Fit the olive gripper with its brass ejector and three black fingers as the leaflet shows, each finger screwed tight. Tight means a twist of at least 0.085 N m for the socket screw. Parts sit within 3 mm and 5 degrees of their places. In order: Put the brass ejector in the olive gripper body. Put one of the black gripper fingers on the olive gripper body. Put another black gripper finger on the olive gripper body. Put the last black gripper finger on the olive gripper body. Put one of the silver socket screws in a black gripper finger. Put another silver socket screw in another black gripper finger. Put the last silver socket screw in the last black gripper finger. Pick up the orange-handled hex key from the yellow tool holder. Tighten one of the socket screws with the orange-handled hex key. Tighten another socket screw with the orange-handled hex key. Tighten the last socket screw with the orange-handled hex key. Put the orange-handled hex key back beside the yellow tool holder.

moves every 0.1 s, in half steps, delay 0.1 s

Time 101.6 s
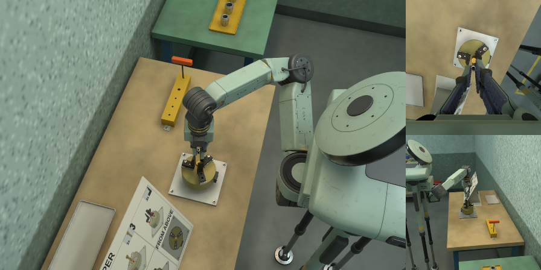C558 R500789418500600501600500496008e572750468

R513540452499508498500e477510504
R508552468e471536518
R504554482498502501500e477538517
R502546492
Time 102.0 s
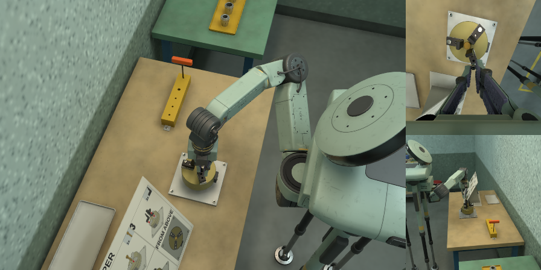C558 R503797408500600501600500491008e567751469

R501532497
R500516500
hold
hold
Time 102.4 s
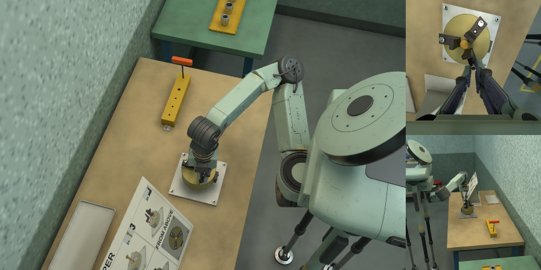C558 R503804406500600500600500491008e566755470

hold
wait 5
R500504500
R497510499
R497512499
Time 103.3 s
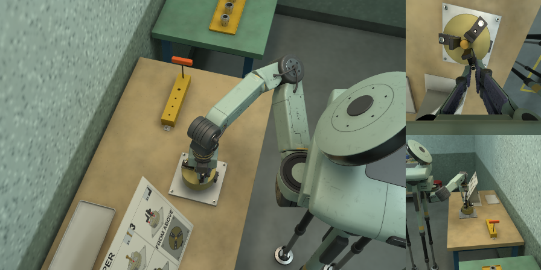C558 R503805406500600500600500491008e566755470

R500512500
hold
hold
hold
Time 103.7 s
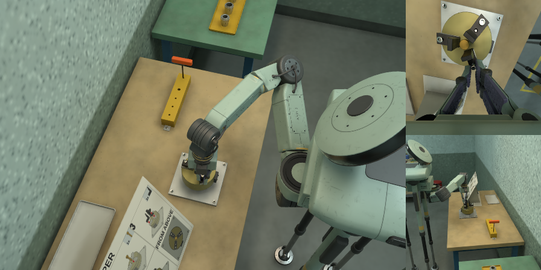C558 R503807406500600500600500491008e566756471

R500504500
R500508500
R500510500
R500510500
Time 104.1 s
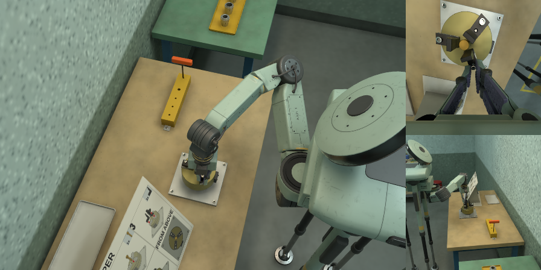C558 R503808406500600500600500491008e566756471

hold
R500502500
R500500500
hold
R500500500500500500510
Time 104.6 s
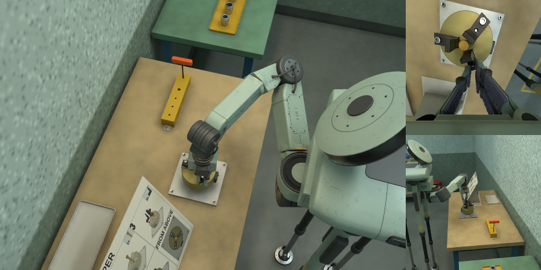C558 R503809406500600500600500491008e566756471

R500500500500500500508
hold
hold
hold
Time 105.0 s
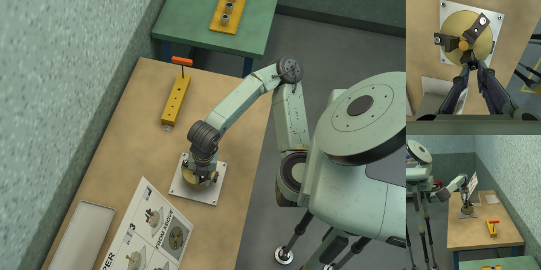C558 R503809406500600500600500491016e566756471

hold
R500484500
R499468503
R499450510
R497438520500502500540e508488493
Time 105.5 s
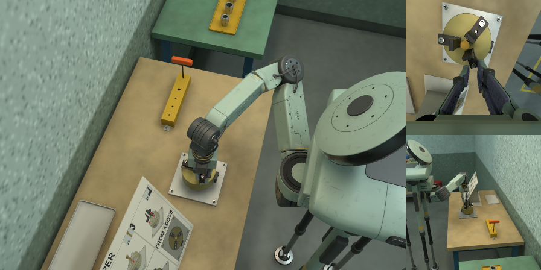C558 R503804407500600500600500491016e566755470

R493436538500502500540
R491444558499502498540
R487458580499502498540
R484472595502504499540
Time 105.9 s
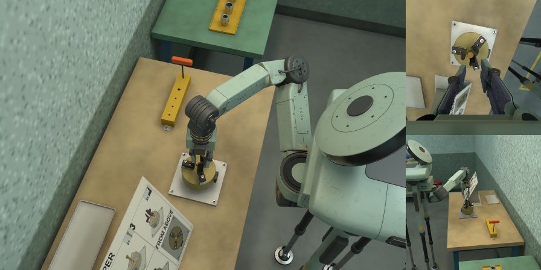C558 R501791417500600499599500489035e570754470

R484488604502506499540e522526511
R484498604500504500540e521524509
R484506604500504500540e533498498
R483506607502504499538e525492495
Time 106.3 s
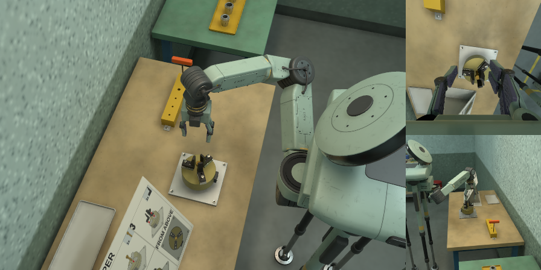C558 R498789439501600498599499486071e575758472

R483506607502506499500
R482508608
R482508608502504499500
R482508605502506499500e492492498
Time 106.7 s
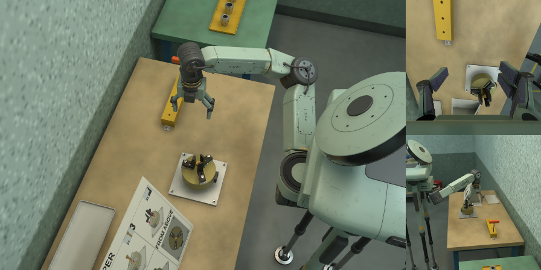C558 R494790464502600498598498483104e578760472

R482508605e492482493
R483506607503504501500
R482506608503506501500
R482508608
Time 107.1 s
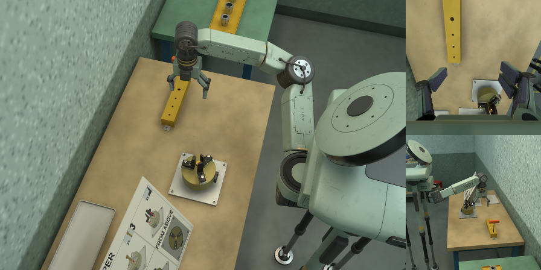C558 R491791484502600497598497480104e576758472

R482508608502504499500
R482508605502504499500
R482508608503506501500
R482508604503506501500
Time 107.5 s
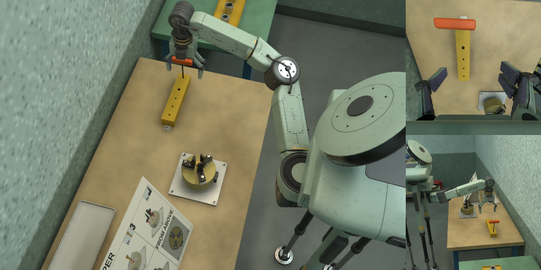C558 R488792506503600496597497477104e565759472

R484510595
R486512578504502498500
R489516551
R493518524504502500500
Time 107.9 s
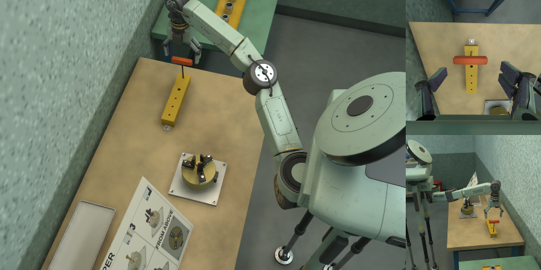C558 R485794525503600496596496474104e548761469

R499512510
R500504504
hold
hold
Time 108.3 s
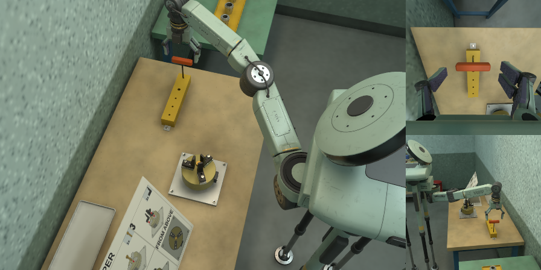C558 R485797527503600497596497473104e546762469

hold
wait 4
R500510500500500500488
R499520498
R500530500
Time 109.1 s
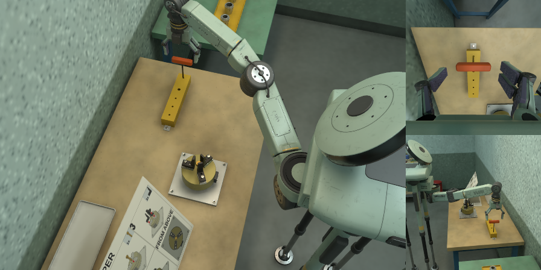C558 R485797527503600498596497473103e546763469

R502536499
R501540497
R501536497501500502500
R502528499
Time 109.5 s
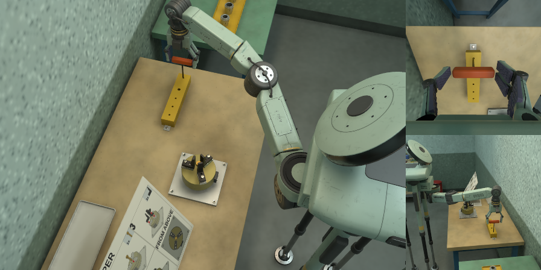C558 R485805527503600498596497473092e550766472

R501518502
R500508500
R499504498
hold
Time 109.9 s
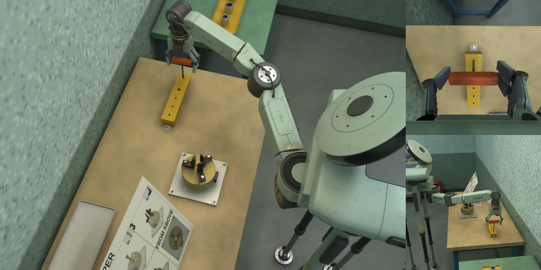C558 R485809526502600498596497473092e553768473

hold
R500500500500500500478
hold
hold
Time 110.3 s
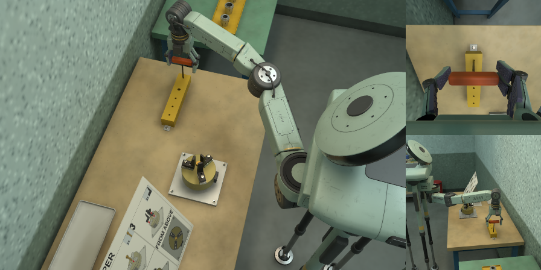C558 R485809526502600498596497473088e553768473

hold
hold
hold
hold
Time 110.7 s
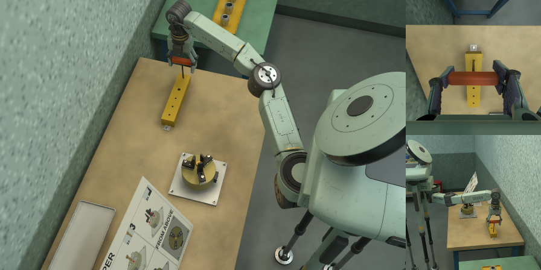C558 R485809526502600498596497473078e553768473

R500500500500500500490
hold
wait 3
R500484500
R498466501
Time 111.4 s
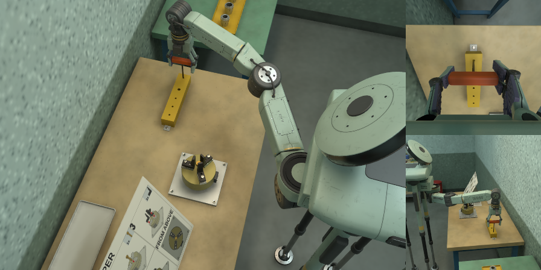C558 R485809526502600498596497473078e552768473

R498450501
R501446497500496500500
R506448478500484500500
R512452455501470502500
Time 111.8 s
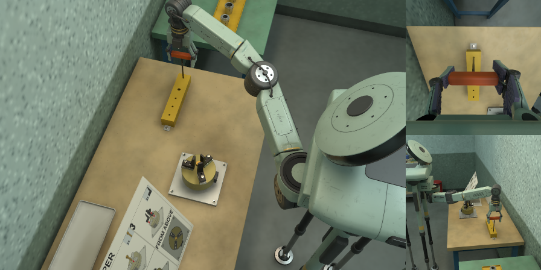C558 R485800526502600498597497474078e549764471

R521462427499462503500
R528470405498460501500
R531478394497462499500
R531480390497462499500
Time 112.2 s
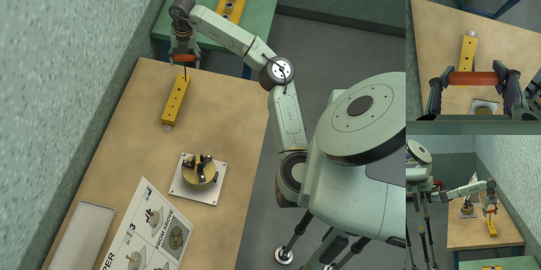C558 R489791509501600500600499502078e568758472

R531478390496460502500
R531478394496462502500e550500500
R530480392497462499500
R531480390497460499500
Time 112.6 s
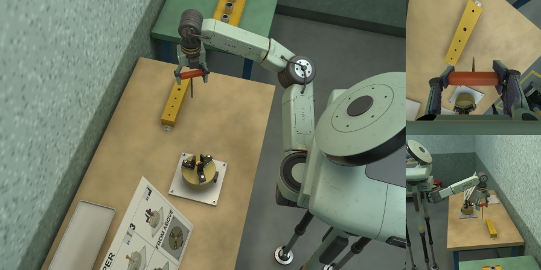C558 R495787489500600500596500527078e578757471

R532478391497460499500
R530478392497462499500
R530480392497462499500e520486491
R529480391498462501500e517482489
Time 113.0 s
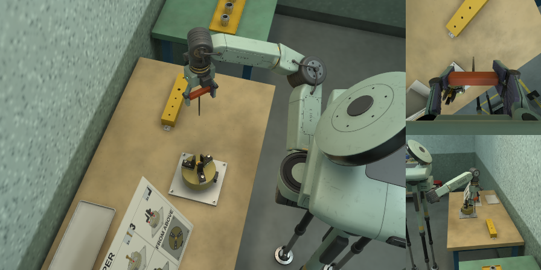C558 R501783466500600501585499553078e584756470

R528480389498460501500
R523484392497460499500
R516492400497462499500
R509498413499462498500
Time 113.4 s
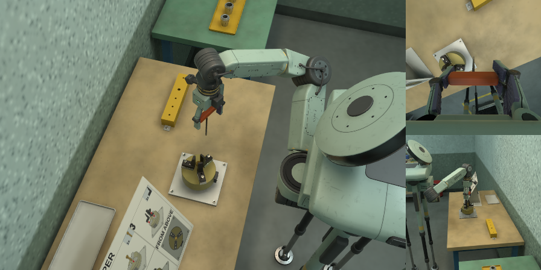C558 R507779442499600501565499576078e586753468

R506498435497460499500e473494501
R501498461497456499500e479500503
R499500482497436499500e474520512
R499502494500410500500e482518510
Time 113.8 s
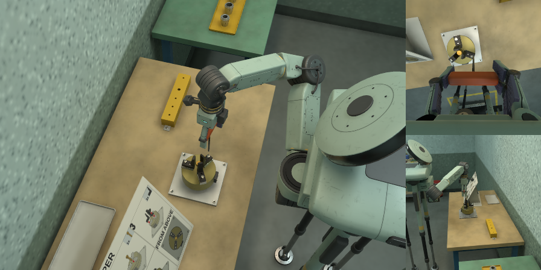C558 R508778428500600501535499594078e580753469

R499500498500398500500e498502501
R500498500500398500500e502498499
R500498500500396500500e498502501
R500500500500396500500e500500500
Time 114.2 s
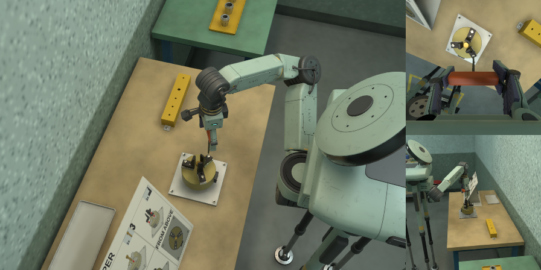C558 R508778427500600500471499596078e579754470

R500500500500396500500e500500500
R500500500500396500500e504498498
R500500500500398500500e505494497
R500500500500394500500e500500500
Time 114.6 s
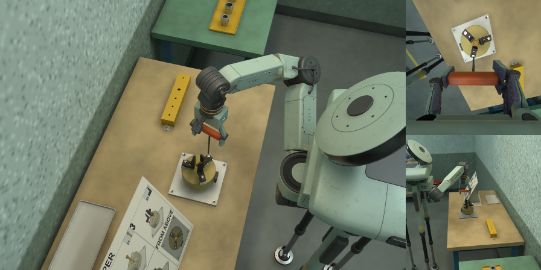C558 R508778427499600500412500548078e579754470

R500500500500396500500e498502501
R501500502500394500500e496504502
R501498502500396500500e500500500
R500500500500396500500e501496497
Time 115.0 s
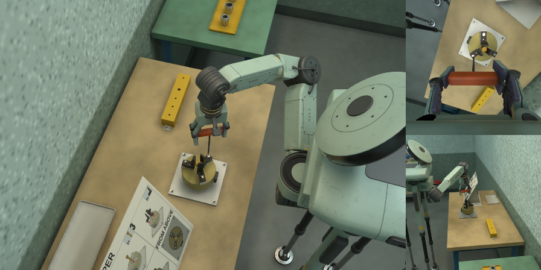C558 R508779427500600500404500472078e579754470

R500500500500394500500e503494496
R500500500500396500500e499498498
R500500500500396500500e499498498
R499500498500402500500e493506504
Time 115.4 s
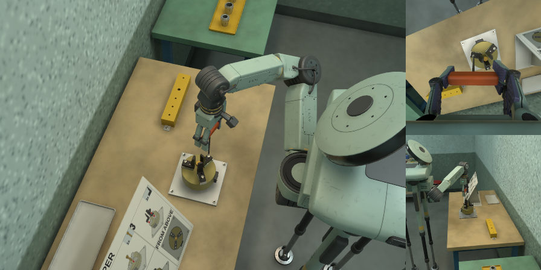C558 R508779427500600499451500413078e579754470

R500500500500438500500
R500500500
hold
hold
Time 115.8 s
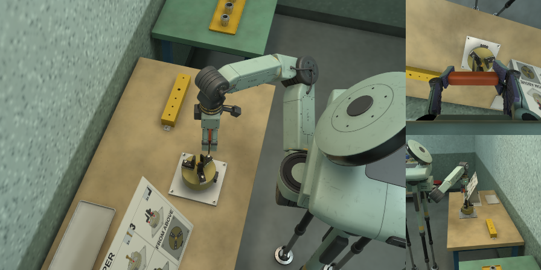C558 R508779427500600499496499400078e578756471

R500500500500500500500
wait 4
R498508501
R498516501
R500518500
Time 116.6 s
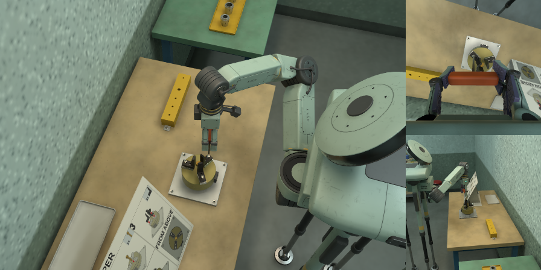C558 R508780427500600500496500400078e578757471

R501514502503500501500
R501510502
R500506500
R500506500e504498500
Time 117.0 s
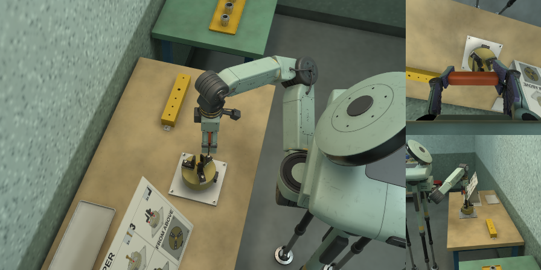C558 R508782428500600501496501400078e578758471

R500508500e504500500
R500506500e503502501
Re500502500
R500500500500500500500
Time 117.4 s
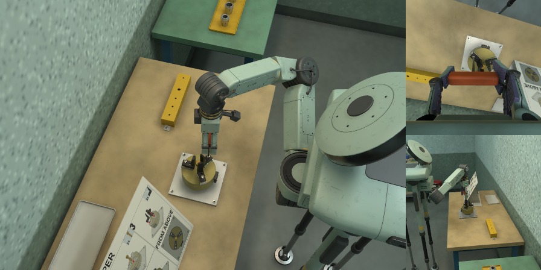C558 R508784427500600500496500400078e579758472

hold
R500500500500506500500
R500500500500546500500
R500500500500588500500e531460481
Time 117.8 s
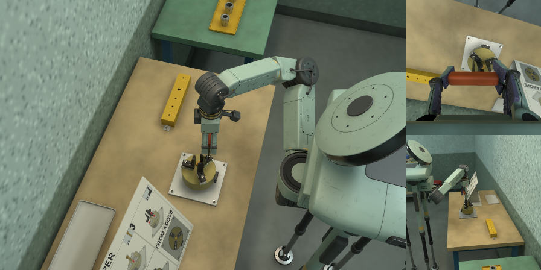C558 R508784427500600500494500400078e579758471

R500500500500608500500e522472486
R500500500500610500500e506492494
R500500500500608500500e500500500
R500500500500610500500e499504503
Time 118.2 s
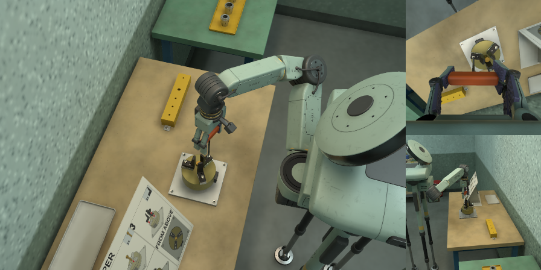C558 R508784428501600500423500437078e583752469

R500500500500610500500e499504503
R500500500500612500500e502500499
R500500500500610500500e502500499
R500500500501610502500e502500499
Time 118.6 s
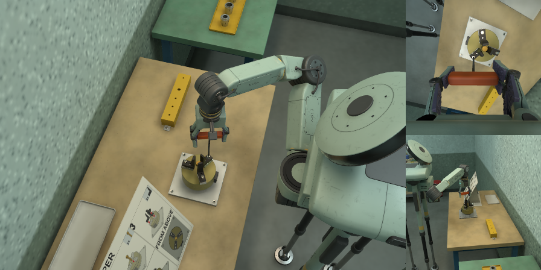C558 R508784428501600500400501503078e583752469

R500500500501612502500e501502502
R500500500500612500500e498502501
R498500501500612500500e502500499
R498500501500610500500e500500500
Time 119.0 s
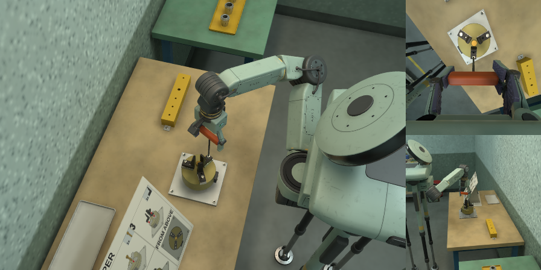C558 R508784427500600499435501576078e583753469

R500500500501610502500e502500499
R500500500501612502500e500502500
R498500501501612502500e496504502
R498500501500610500500e496502502
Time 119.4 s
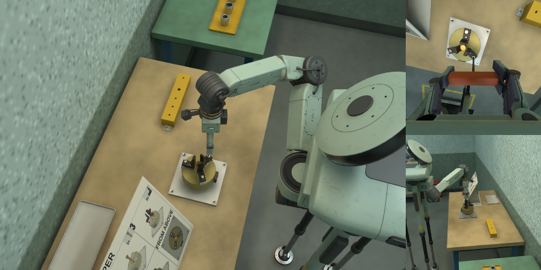C558 R508784427500600499512501599078e583753469

R500500500500612500500e499498498
R500500500500614500500e499500498
R500500500500612500500e499498498
R500500500500608500500e497500499
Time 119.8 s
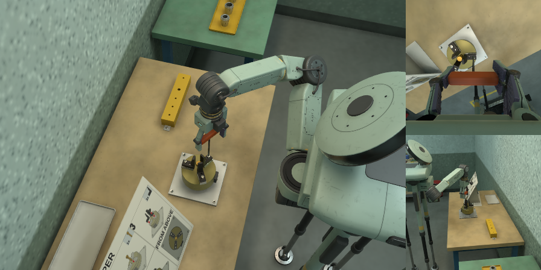C558 R508784428499600500582501558078e583753469

R500500500500610500500e498502501
R500500500500614500500e499498498
R500500500500610500500e497498499
R500500500500602500500e501496497
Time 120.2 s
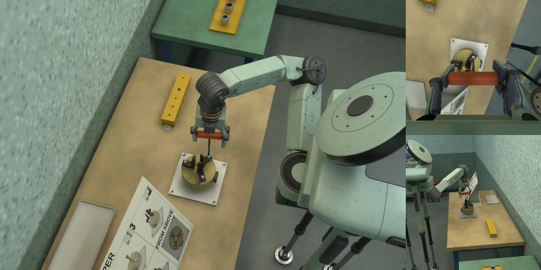C558 R508784428500600500598500479078e583753469

R500500500500566500500
R500500500500524500500
hold
R498500501500500500500
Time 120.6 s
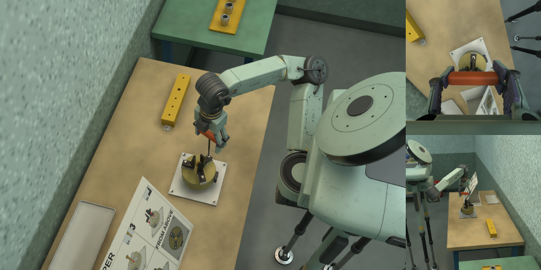C558 R508784427500600500577500436078e584751468

hold
R500494500501492502500e491508505
R500488500501482502500e489508506
R500488500500472500500e494500501
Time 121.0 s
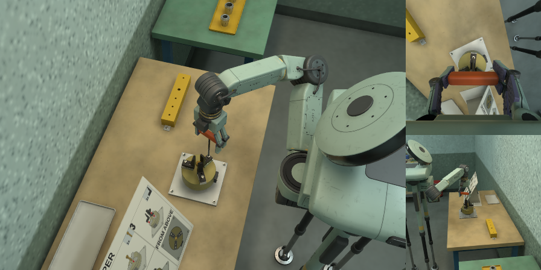C558 R508784427500600500578500437078e583752468

R500494500500460500500e496500500
R500498500500432500500e484518509
R500500500500406500500e485520510
R500500500500392500500e493510504
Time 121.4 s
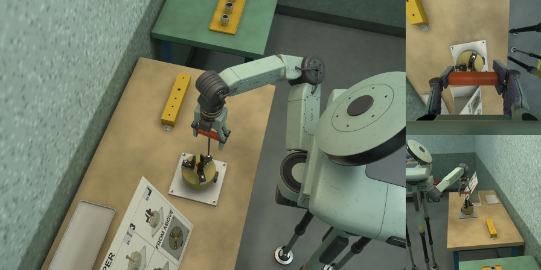C558 R508782428500600501594500466078e581754469

R500500500500390500500e496504502
R500500500500390500500e500500500
R500500500500390500500e504496498
R502500499500390500500e498504501
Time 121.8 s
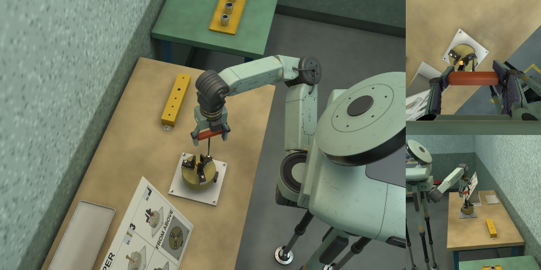C558 R508782428500600500584500554078e580755470

R499500498501390502500e499504503
R500500500500388500500e502498499
R500500500500390500500e500500500
R500500500500392500500e498504501
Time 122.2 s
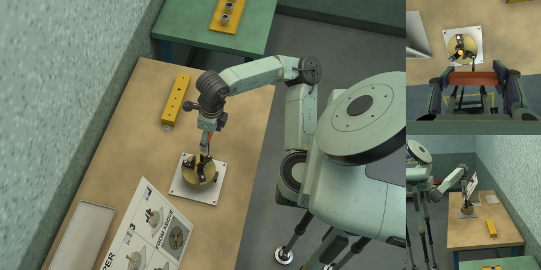C558 R508782427499600500528500596078e580755470

R500500500500388500500e500500500
R500500500500390500500e504496498
R500500500500392500500e500500500
R500500500500392500500e500500500
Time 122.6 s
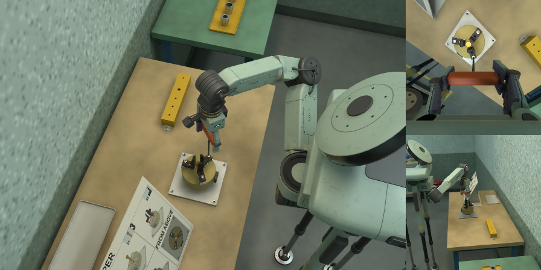C558 R508782427500600500448500586078e580756470

R500500500500388500500e502496499
R500500500500390500500e496502502
R500500500500388500500e496504502
R500500500500390500500e502498499
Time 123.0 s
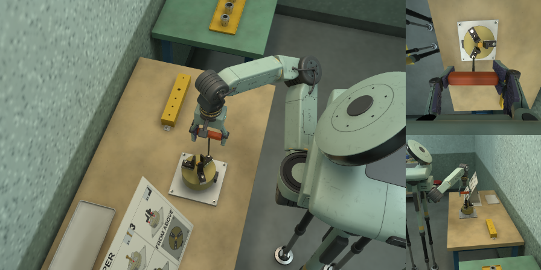C558 R508782427500600499402500521078e580756471

R501500502500392500500e505492497
R500500500500392500500e500498500
R500500500500390500500e497500499
R500500500500390500500e501496497
